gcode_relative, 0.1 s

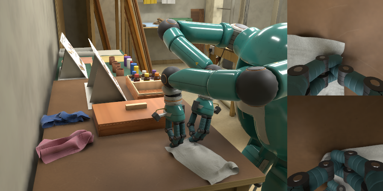R 377 57 19, 32 16 -93, -27 96 8, 0, tips 0 2 144, 12 2 144, -12 1 146. L 454 68 16, -5 8 -100, 23 -97 -9, 0, tips 0 0 144, 12 1 145, -12 1 145. Base. Camera 784 855 502, -25 -91 -34, -96 27 0

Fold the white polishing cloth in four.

T1 G91 G1 X0.3 Y0.9 Z2.0
T2 G91 G1 X0.3 Y1.0 Z3.0
